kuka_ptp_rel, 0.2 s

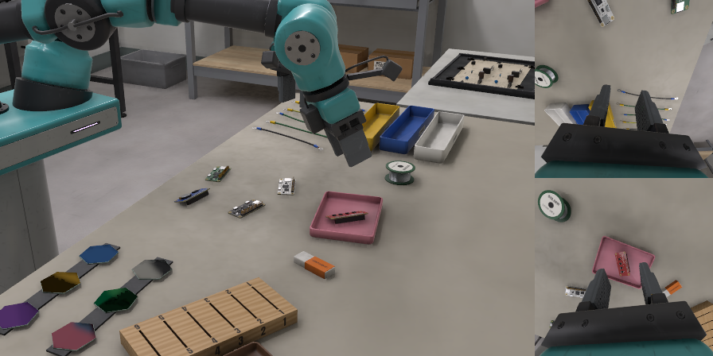R joints -20 78 28 -13 60 151, 887 42 127, 31 24 -92, 76 -64 8, 46. L joints -9 43 92 -25 51 -71, 685 205 133, 0 0 -100, -99 13 0, 40. Camera 1312 -791 507, -52 74 -42, 82 57 0

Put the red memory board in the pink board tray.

END
